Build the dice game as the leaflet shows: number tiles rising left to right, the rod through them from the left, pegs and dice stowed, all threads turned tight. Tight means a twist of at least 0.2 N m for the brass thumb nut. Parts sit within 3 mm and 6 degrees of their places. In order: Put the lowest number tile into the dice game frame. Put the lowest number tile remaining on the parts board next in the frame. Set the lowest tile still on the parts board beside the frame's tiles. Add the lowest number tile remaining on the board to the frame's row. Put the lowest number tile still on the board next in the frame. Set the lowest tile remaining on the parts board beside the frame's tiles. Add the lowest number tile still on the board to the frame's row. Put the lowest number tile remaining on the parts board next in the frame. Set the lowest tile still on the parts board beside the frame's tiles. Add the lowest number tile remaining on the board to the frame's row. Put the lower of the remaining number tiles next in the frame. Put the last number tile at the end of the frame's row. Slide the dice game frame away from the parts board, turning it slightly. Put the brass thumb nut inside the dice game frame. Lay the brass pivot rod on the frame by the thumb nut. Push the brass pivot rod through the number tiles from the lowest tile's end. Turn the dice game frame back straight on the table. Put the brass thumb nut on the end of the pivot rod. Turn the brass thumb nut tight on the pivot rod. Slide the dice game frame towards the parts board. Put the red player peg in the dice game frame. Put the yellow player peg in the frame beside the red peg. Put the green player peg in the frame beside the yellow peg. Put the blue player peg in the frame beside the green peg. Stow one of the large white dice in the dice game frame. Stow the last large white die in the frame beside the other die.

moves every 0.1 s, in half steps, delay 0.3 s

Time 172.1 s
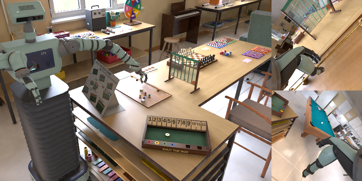C530 R381646485500600500568500427081t513490603i520589604m505590605e295602474 L520734700500600500426500432021t513477604i520444605m506444605e447642675

Lt500495500i500505500m500505500
Li500505500m500505500
Lt500496500i500505500m500505500
Lt500496500i500505500m500505500
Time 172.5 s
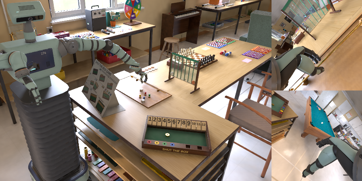C530 R381646485500600500568500427081t513490603i520589604m505590605e295602474 L520734700500600500426500432018t513476604i520445605m506445605e447642675

Lt500496500i500505500m500505500
Lt500496500i500506500m500505500
Li500506500m500505500
Lt500497499i499502499m500501499
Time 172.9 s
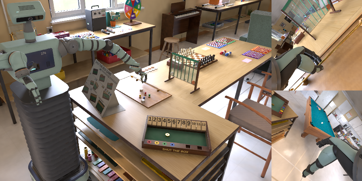C530 R381646485500600500568500427081t513490603i520589604m505590605e295602474 L520734700500600500426500432006t513471604i520452606m506452605e447642675

Lt500494498i499502498m499502498
hold
L496494501t501491498i499504498m500505499
L496490501t501492498
